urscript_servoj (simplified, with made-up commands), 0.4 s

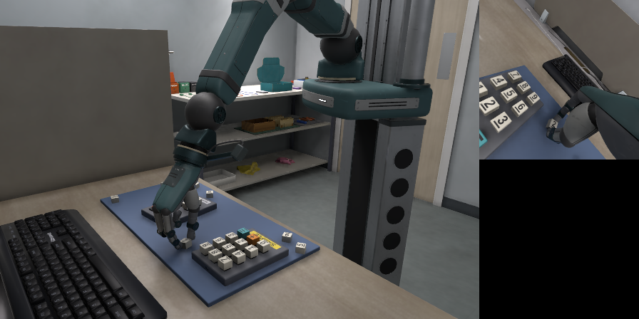R joints -38 61 81 9 4, 561 413 27, -13 -5 -99, 81 57 -14, 7, tips 15 30 124, 15 60 126, 7 44 71. Torso joints 638. Camera 586 1008 365, -21 -93 -30, -98 22 0
servoj([-0.6625, 1.0641, 1.4089, 0.1608, 0.0635])
rq_move(237)
set_thumb([0.015, 0.030, 0.124])
set_index([0.015, 0.060, 0.126])
set_middle([0.007, 0.044, 0.071])
set_torso([0.638])

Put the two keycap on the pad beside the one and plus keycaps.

servoj([-0.6724, 1.0645, 1.4025, 0.1661, -0.0552])
rq_move(209)
set_thumb([0.015, 0.024, 0.124])
set_index([0.016, 0.069, 0.126])
set_middle([0.007, 0.044, 0.073])
